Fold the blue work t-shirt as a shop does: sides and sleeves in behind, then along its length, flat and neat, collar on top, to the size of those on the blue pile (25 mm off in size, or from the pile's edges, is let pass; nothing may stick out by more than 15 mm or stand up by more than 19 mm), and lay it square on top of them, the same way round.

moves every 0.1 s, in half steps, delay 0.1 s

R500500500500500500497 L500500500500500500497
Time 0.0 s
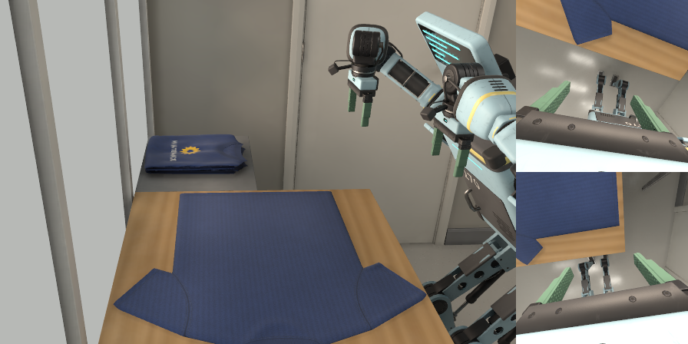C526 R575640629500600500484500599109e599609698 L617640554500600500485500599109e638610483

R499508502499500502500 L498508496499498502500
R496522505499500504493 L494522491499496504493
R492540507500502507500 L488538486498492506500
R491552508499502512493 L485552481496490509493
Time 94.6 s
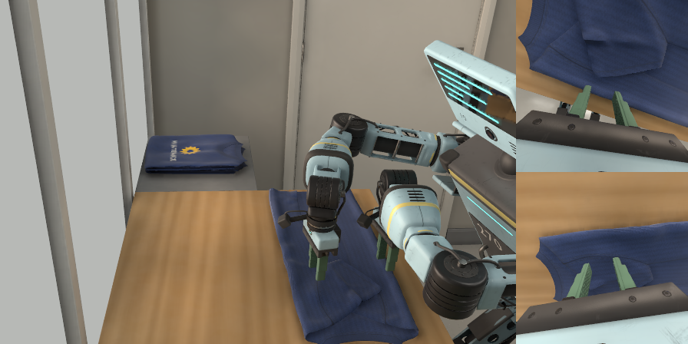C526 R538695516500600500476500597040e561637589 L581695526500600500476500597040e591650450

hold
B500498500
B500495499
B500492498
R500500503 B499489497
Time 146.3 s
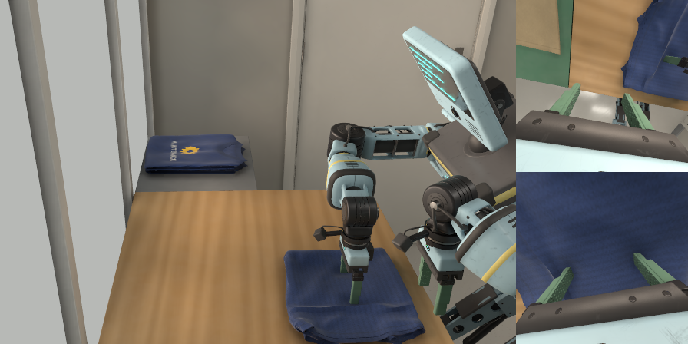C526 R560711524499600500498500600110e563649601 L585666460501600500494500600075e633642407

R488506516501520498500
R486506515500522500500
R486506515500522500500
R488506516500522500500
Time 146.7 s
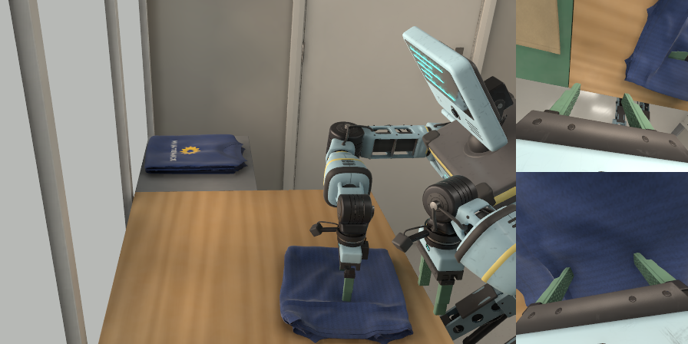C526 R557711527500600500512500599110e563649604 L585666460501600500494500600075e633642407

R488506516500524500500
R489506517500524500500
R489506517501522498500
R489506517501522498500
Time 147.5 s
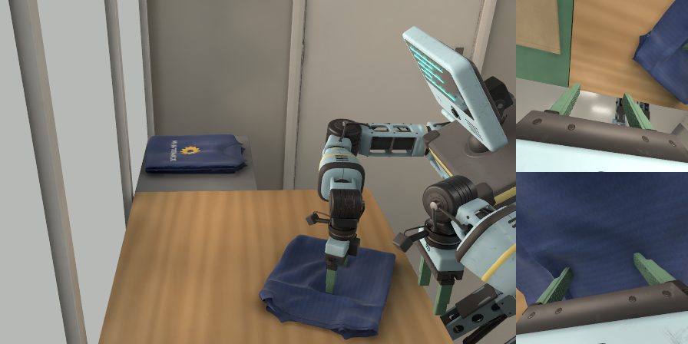C526 R553711533500600499544501590110e563649610 L585666460501600500494500600075e633642407

R495508516502522501500
R495506516501524498500
R494506518501524498500
R494508518500522500500
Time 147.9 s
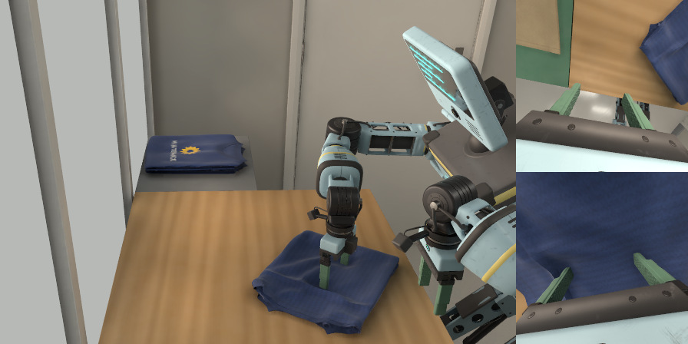C526 R552711536500600500558500581110e563649613 L585666460501600500494500600075e633642407

R495508516500522500500
R495506516500524500500
R497506518501524498500
R497508518501524498500
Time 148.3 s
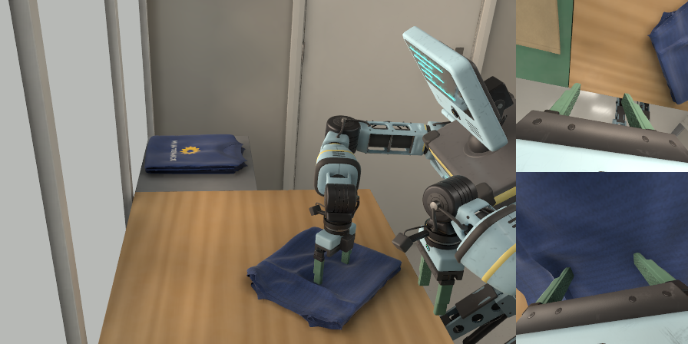C526 R551712540500600500572500569110e563649616 L585666460501600500494500600075e633642407

R498506516500522500500
R498506516500520500500
R497508513501518498500
R498506509501514498500
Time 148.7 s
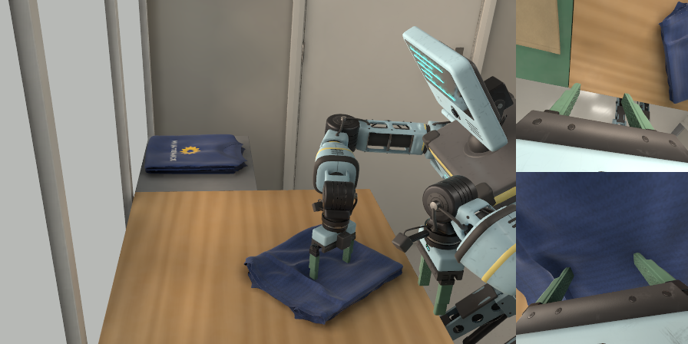C526 R551712542500600499580500560110e563649619 L585666460501600500494500600075e633642407

R500506507500510500500
hold
hold
hold
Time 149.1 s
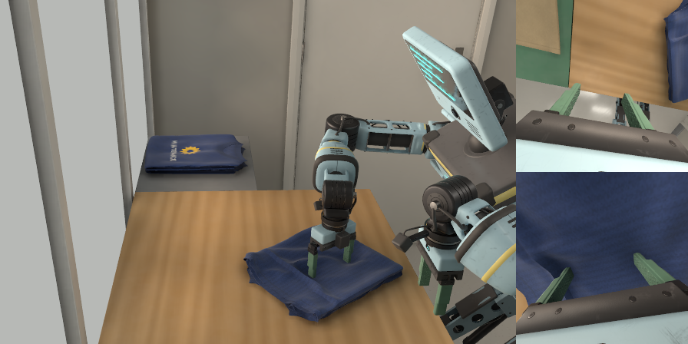C526 R551711543500600499582501557110e563649619 L585666460501600500494500600075e633642407

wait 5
R500506503503504500500
R500506507503508500500
R500506510500512500500
R500506513500516500500
R501506516501520498500
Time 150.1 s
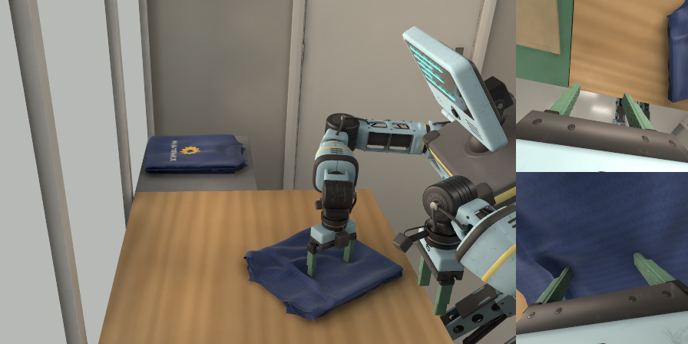C526 R550711544500600500586501551110e563649621 L585666460501600500494500600075e633642407

R499506517501524498500
R500506520500526500500
R500506520502526501500
R501506518503526500500
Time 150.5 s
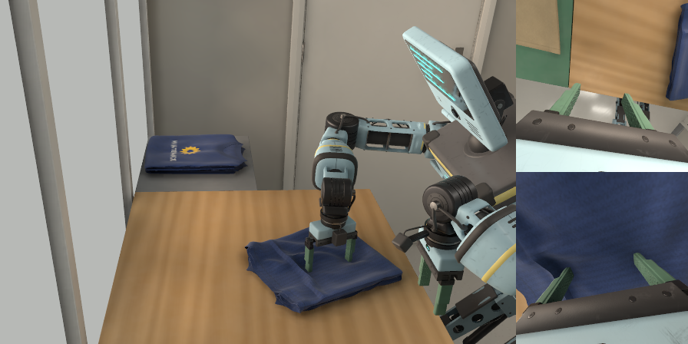C526 R550711548500600500593501536110e563649624 L585666460501600500494500600075e633642407

R499506517501526498500
R500506520501526498500
R500508520501524498500
R500506520501524498500
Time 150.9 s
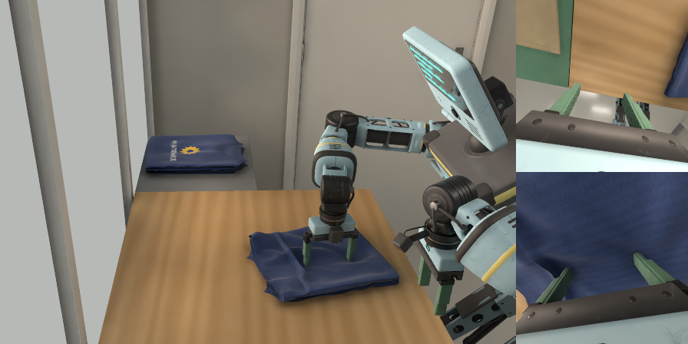C526 R550711551500600500598500518110e564649627 L585666460501600500494500600075e633642407

R500506520503526500500
R500506520502526501500
R498506519500526500500
R498506519501526498500
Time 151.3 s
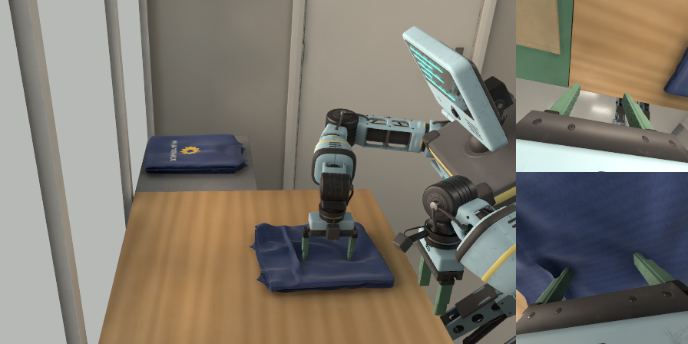C526 R550711555500600500600500500110e564649631 L585666460501600500494500600075e633642407

R499506517501526498500
R500506520501526498500
R500506520500526500500
R498506519502526501500
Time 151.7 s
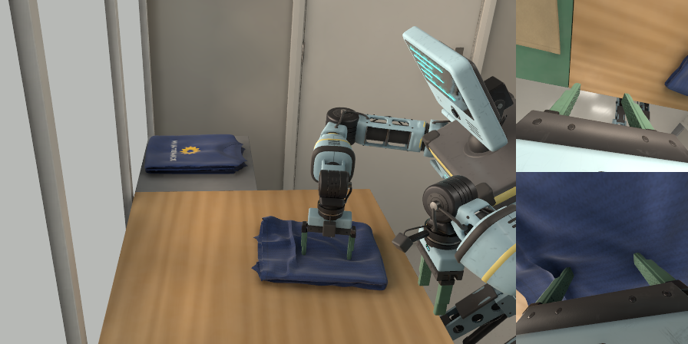C526 R550711558500600500598500481110e565649634 L585666460501600500494500600075e633642407

R498506519503526500500
R500506520501526498500
R500506520500526500500
R499506517500526500500
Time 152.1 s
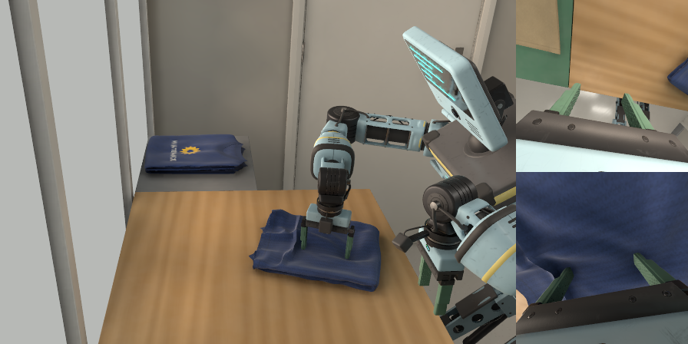C526 R550711562500600500593500463110e566649637 L585666460501600500494500600075e633642407

R499506517501526498500
R501506518503526500500
R500506520502526501500
R501506521500526500500
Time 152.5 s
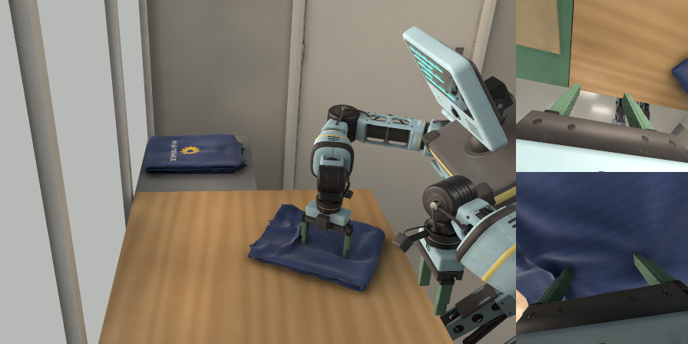C526 R550711565500600501585500447110e567649640 L585666460501600500494500600075e633642407

R503506520501526498500
R504506518501526498500
R503506520501526498500
R503506520502526501500
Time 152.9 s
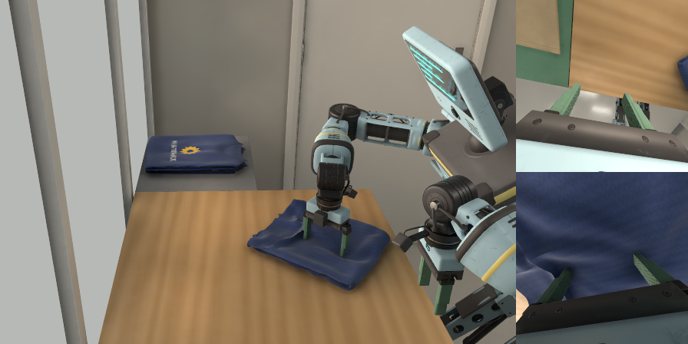C526 R550711569500600500573500432110e568649644 L585666460501600500494500600075e633642407

R505506519502526501500
R505506519501526498500
R505506519501526498500
R505506519501526498500
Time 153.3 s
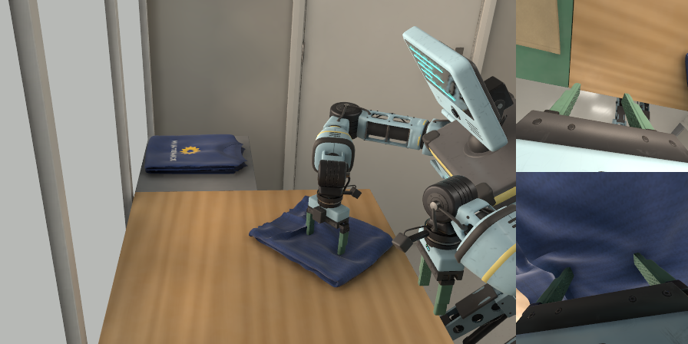C526 R551711572500600500559500420110e570650647 L585666460501600500494500600075e633642407

R507506520500526500500
R510506520502526501500
R513506520503526500500
R513506520501526498500
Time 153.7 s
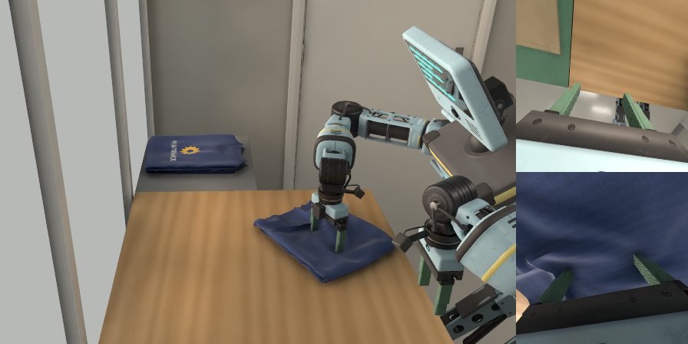C526 R553711577500600500541501409110e572650651 L585666460501600500494500600075e633642407

R514506518501524498500
R515506519501524498500
R518506519501526498500
R518506519502526501500
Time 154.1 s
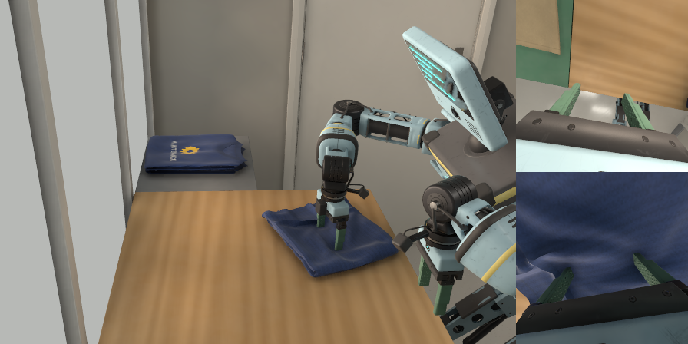C526 R555712580500600500526500404110e574650655 L585666460501600500494500600075e633642407

R518506519502524501500
R517506518501522498500
R515506514501518498500
R510506510501512498500
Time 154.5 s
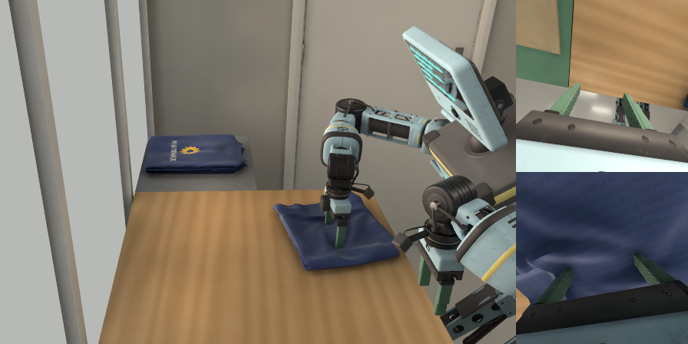C526 R558712583500600500510500400110e576650658 L585666460501600500494500600075e633642407

hold
R505506504
hold
hold
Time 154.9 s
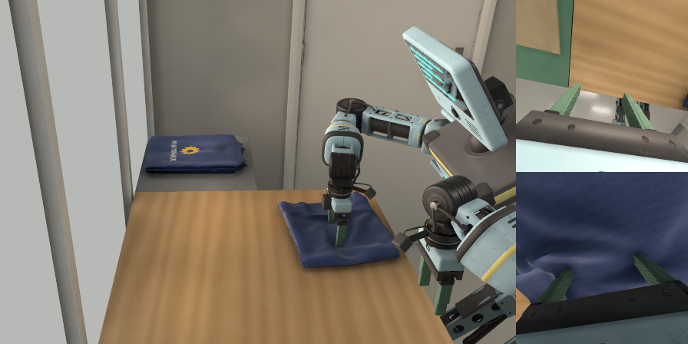C526 R559712584500600500506500400110e576650659 L585666460501600500494500600075e633642407

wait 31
R501506506
R499506514501502498500
R499506524501504498500
R499506534501504498500
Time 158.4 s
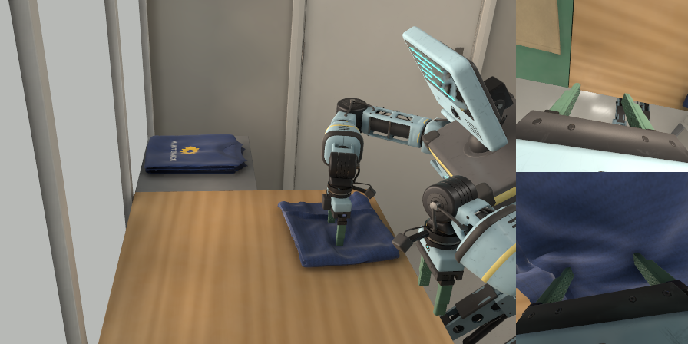C526 R559712586500600500505500400110e578651661 L585666460501600500494500600075e633642407

R497506540501504498500
R497506543501506498500
R498506546501506498500
R496506548501506498500
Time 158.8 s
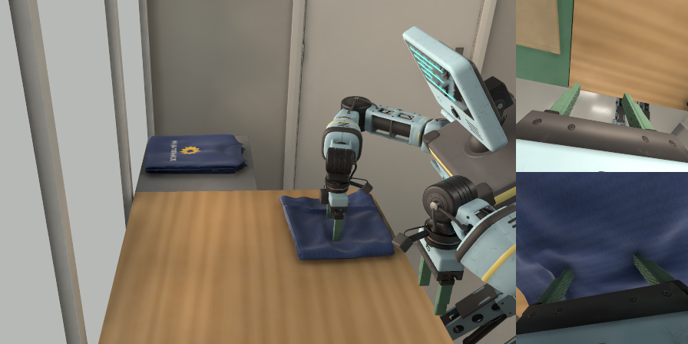C526 R558712595501600500501500400110e583651668 L585666460501600500494500600075e633642407

R496506548
R496506548503504500500
R496506548
R496506548
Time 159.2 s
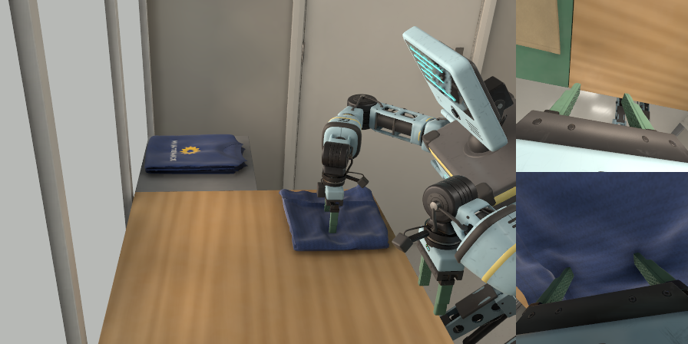C526 R557712603501600500499500400110e589651674 L585666460501600500494500600075e633642407

R498506549
R499506547500502500500
R498506546
R497506543
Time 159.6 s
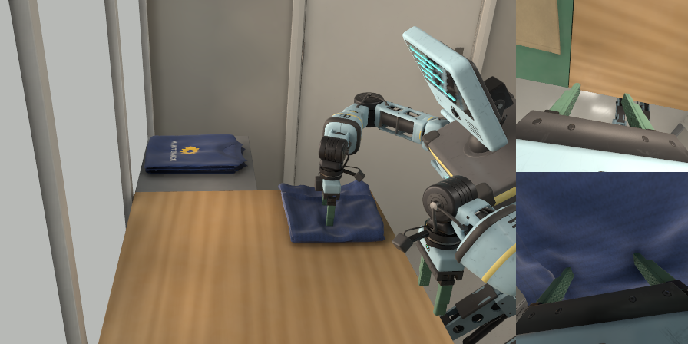C526 R557712613500600500498500400110e596652680 L585666460501600500494500600075e633642407

R499506537
R500506530
R500506520
R499506512
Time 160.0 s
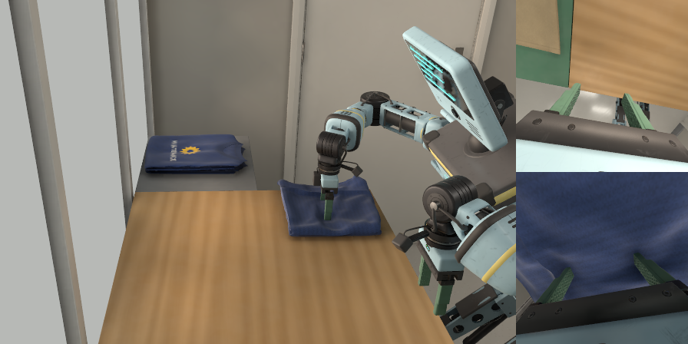C526 R556712620500600500498500400110e600652683 L585666460501600500494500600075e633642407

hold
R500506503
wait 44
R500490503 L495500504494500501503
R500470503 L488504509488498499504
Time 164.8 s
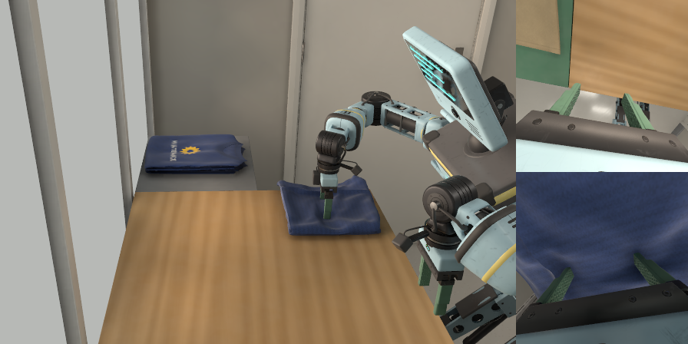C526 R556711620500600500498500400110e601652683 L585666460501600500494501600075e632642408

R499448502 L474510521481498498500
R500434497500500500494 L460516530477498497500e427478533
R503440487490500500500 L458516531476498499500e432468536
R507452470478498499492 L464514528476498499500e438462541
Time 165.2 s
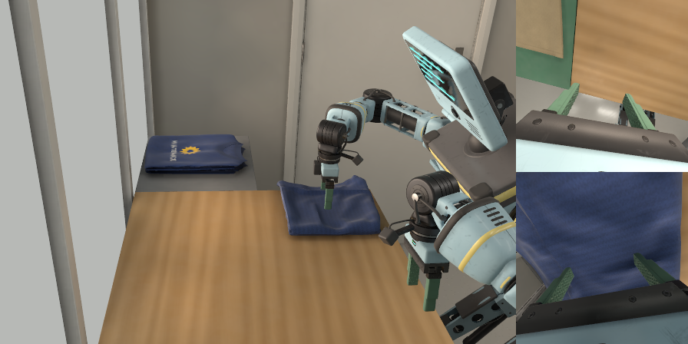C526 R556699620500600499498499400104e601648683 L579669465503599485493515599079e618637414

R517460448472496497500 L468514526477498497500e444462543
R522462426471496498495 L465514526478498499500e448462545
R526466414474496498500 L463514525478498499500e449466547
R525468411477496497496 L463514525481498498500e454464550
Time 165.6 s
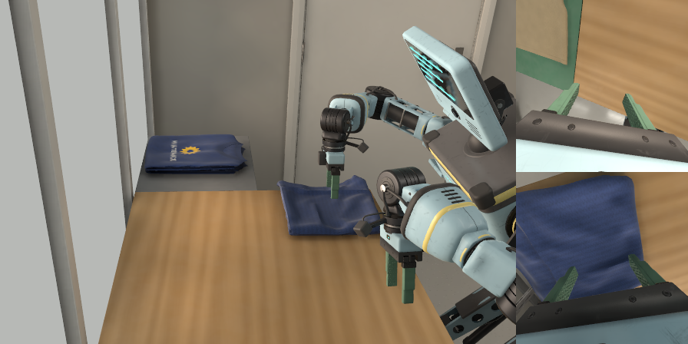C526 R560691607502598479500479402093e600646682 L571672470505594467491533594079e606629424

R526472409478496499500 L465514526484500498500e460466550
R528476411478496499496 L468512526486500499500e464468550
R529480409478496499500 L469512524484498501500e466470552
R529484409478498499495 L469514524483498499500e466468557
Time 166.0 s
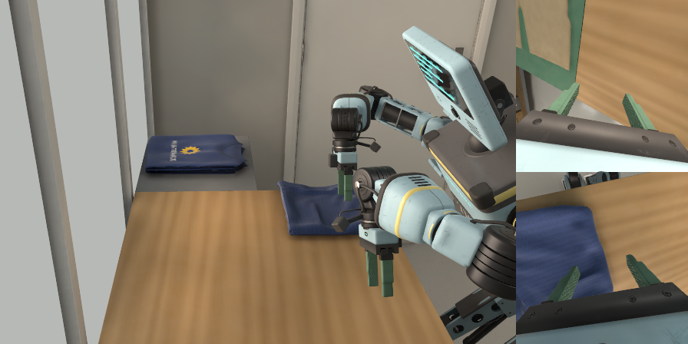C526 R567685587505593464503464407085e592645677 L563675476507589455491545589079e597622435

R528488408478498499500 L469514524484500498500e468468561
R528492408476496499500 L467512523483500499500e469474564
R528496408476496499500 L467512523481498498500e466488564
R528500408474496498500 L469512524478498499500e465498566
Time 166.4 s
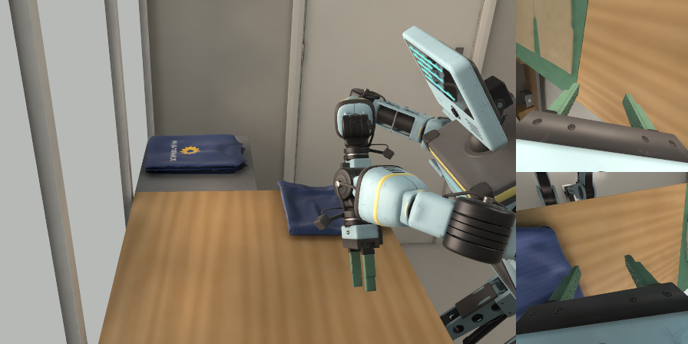C526 R573682567507586449505448414080e584647668 L556678481509582444490557582079e589616449

R528502408474496498500e464514458 L470514523478498499500e468498568
R528502408476496499500 L470512523478498499500e474494571
R529504409477496500500 L471510521481500498500e476500567
R529506409477498500500 L473512519481500498500
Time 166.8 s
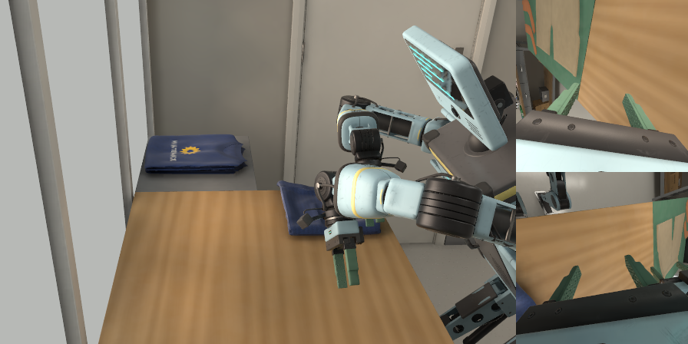C526 R580683546510575434506434425080e575650657 L549681486512571431490570571079e583616465

R526506409476498499500 L473512519480498500500
R526508409476496499500 L474512521481498498500e482512567
R526510409478498499500 L475510519481498498500e487506573
R525510411480498500500 L475508519481500498500e489514564
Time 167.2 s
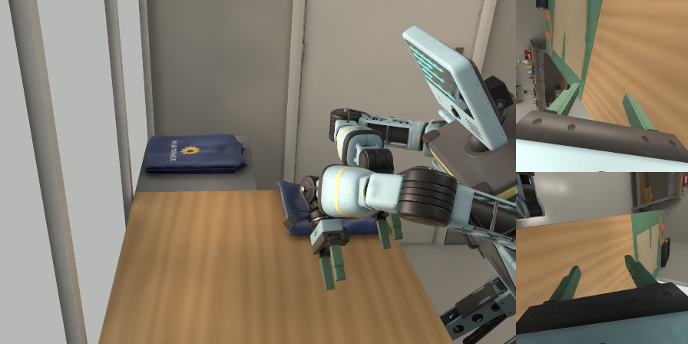C526 R587684526513562423507422438080e568657643 L543683490514560422491580560079e578619479

R523512417480498500500 L478508516483500499500e487524553
R521512423482498501500 L479508514486498499500e490524546
R516512439486498499500 L484506511488498499500e494518541
R513510457490498500500 L490504510490500500500e498512529
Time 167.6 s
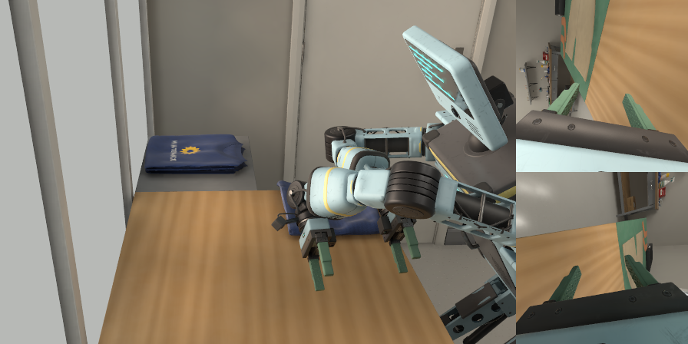C526 R592686508515551415508414450080e566667628 L538685493516550415491587549079e576624490

R506506479494500501500 L494502505e498506519
hold
hold
hold
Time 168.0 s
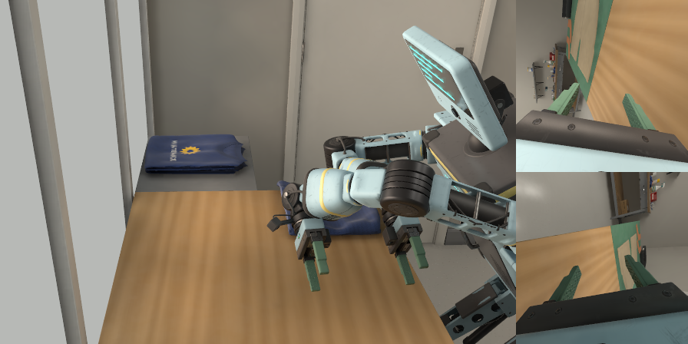C526 R594687504515548413508412453080e566669626 L537685494516547413491588546079e576625492

hold
R500500500
L501502498
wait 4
B500498500
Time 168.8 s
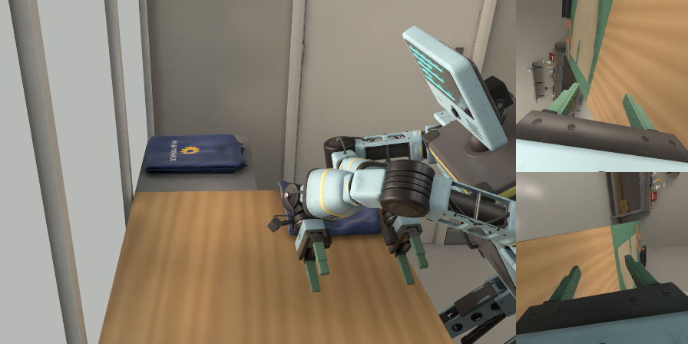C526 R594687504515548413508412453080e566669626 L537686494516547413491588546079e576625492

B500496500
B500494499
B500492499
B500490499
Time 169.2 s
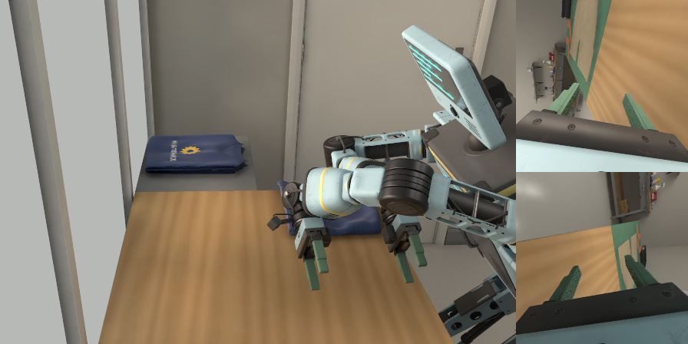C526 R593687507515548413508412453080e566669629 L537686497515547413491588546079e576625494

B500488499
B500485499
B500483499
B500482499
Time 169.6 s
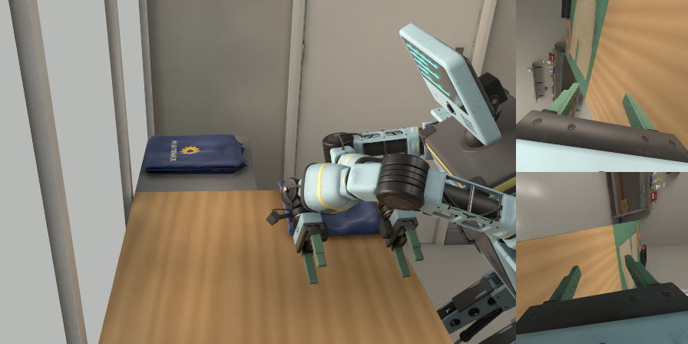C526 R593687513515548413508412453080e565669635 L536686503515547413491588547079e575625501

B500480498
B500478498
B500477498
B500475498
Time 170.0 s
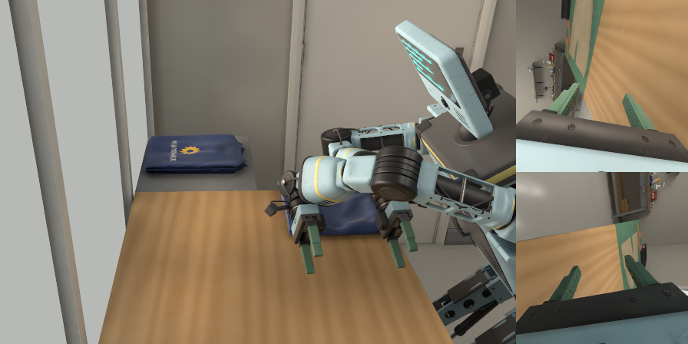C526 R592687523514548413507412453080e565669646 L536686514515547413492588546079e574625511

B500473498
B500472498
B500470498
B500469497
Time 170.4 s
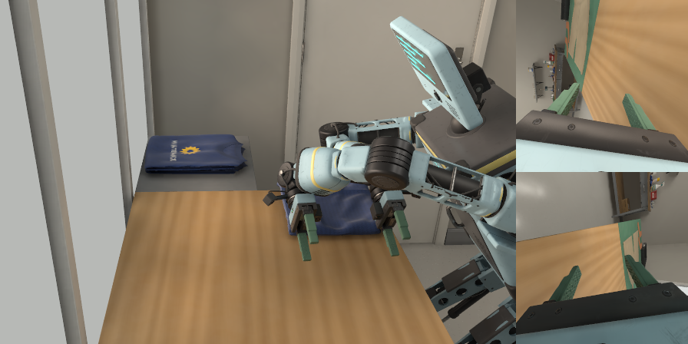C526 R591687536514548413507412453080e565669659 L534686527514547413492588547079e573625524

B500468497
B500467497
B500465497
B500464497
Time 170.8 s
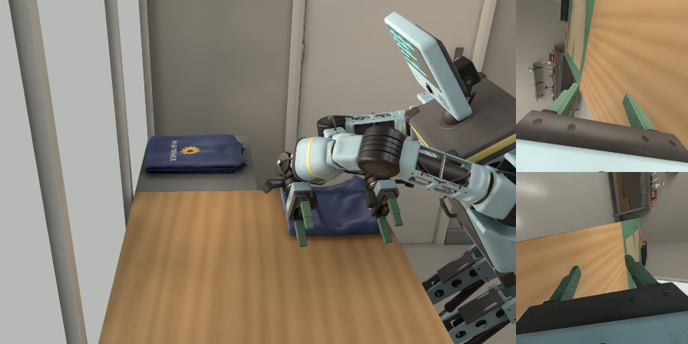C526 R589687552513548413507412453080e565669675 L533686543513547413492588547079e572625540

B500464497
B500463497
B500462497
B500461497
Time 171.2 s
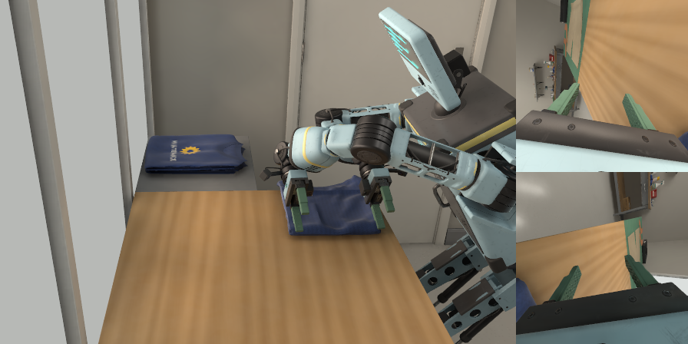C526 R588687569512548413506412453080e565669692 L532686561512547413493588547079e570625557

B499461497
B499461497
B500461497
B500460497
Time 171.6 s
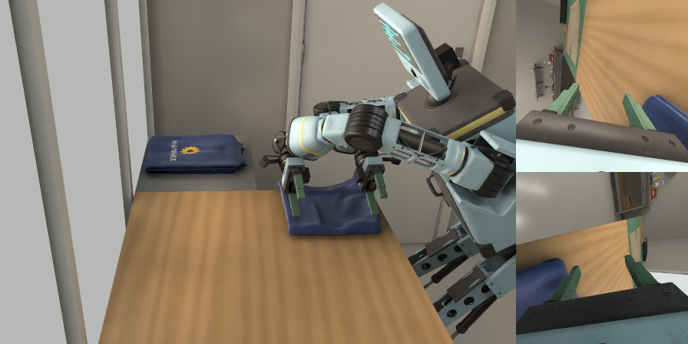C526 R588687587511548413506412453080e565669710 L531685579512547413493588547079e570625575

B500459497
B500460497
B500461496
B500461496
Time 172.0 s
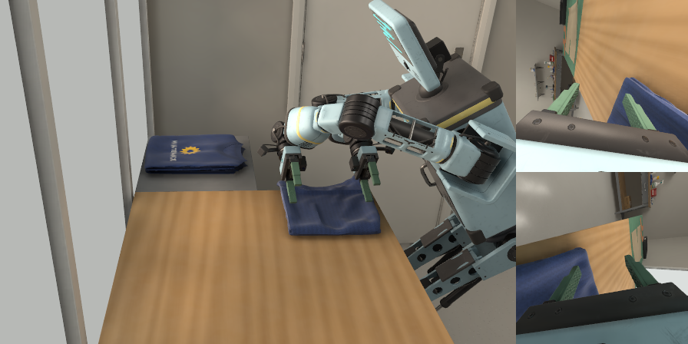C526 R587687606510548413505412453080e566669729 L530686599511547413494588547079e569625594

B500461497
B500461497
B500462497
B500463497
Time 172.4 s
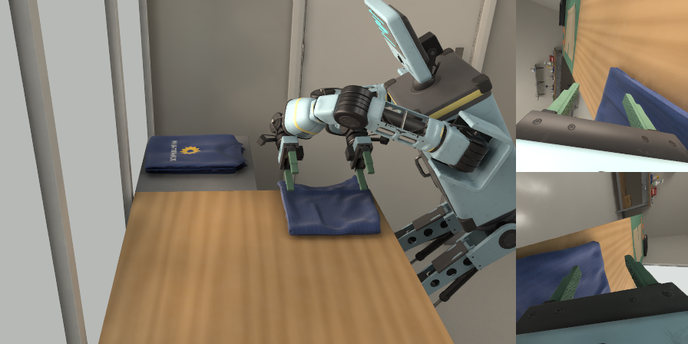C526 R586687624510548413505412453080e566669747 L529686617510547412494588547079e568625612

B500464497
B500465497
B500466497
B500467498
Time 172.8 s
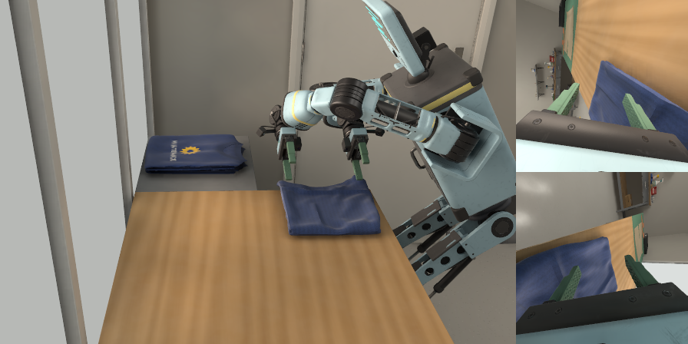C526 R585687640509548413504412453080e567669764 L529686634509547412495588547079e567625629

B500468498
B500469497
B500471497
B500472498
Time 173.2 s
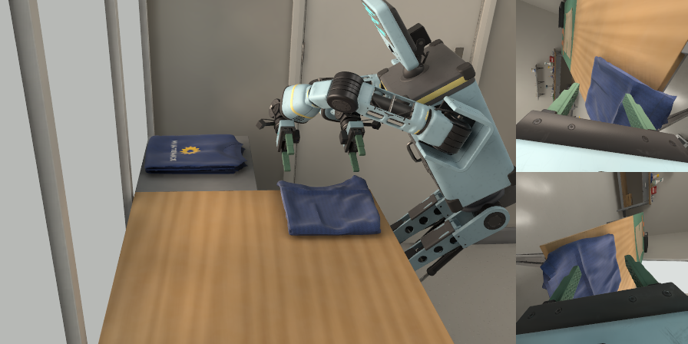C526 R585687655508548412504412453080e568669779 L528686649508547412495588547079e567625644

B500474498
B500476498
B500477498
B500479498
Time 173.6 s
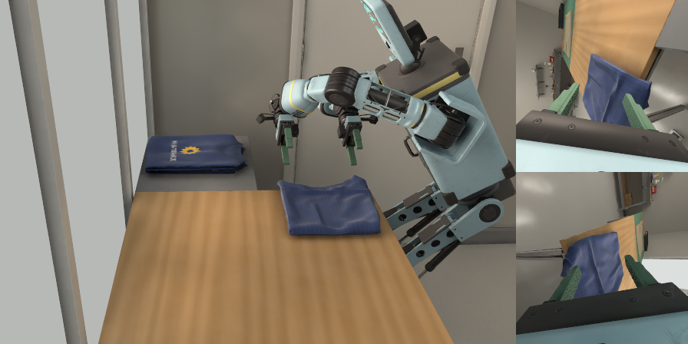C526 R585687666508548412504412452080e568669790 L528686661508547412495588547079e567625655

B500481499
B500482499
B500484499
B500487499
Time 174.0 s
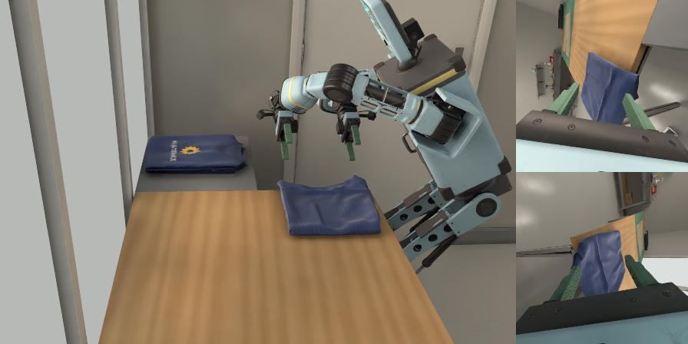C526 R585687675507548412503412452080e569669799 L528686670508547412495588547079e567625664

B500489499
B500490499
B500492499
B500495499
